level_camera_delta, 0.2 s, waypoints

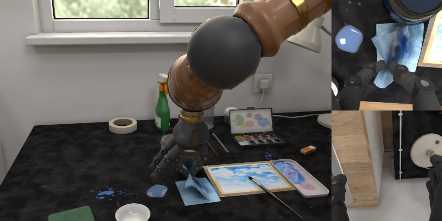R 952 211 1240, 0 100 0, -99 0 -16, 126, tips 0 -75 145, 23 74 147, 0 74 147, -23 74 147. L 67 442 750, -1 100 0, 99 1 16, 0, tips 0 10 146, 23 -96 135, 0 -7 148, -23 -96 135. Camera 512, 0 34 94, 100 -1 0

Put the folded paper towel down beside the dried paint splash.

R500500500 L493485499500500500500t500485493i500507504m500523489r500507504
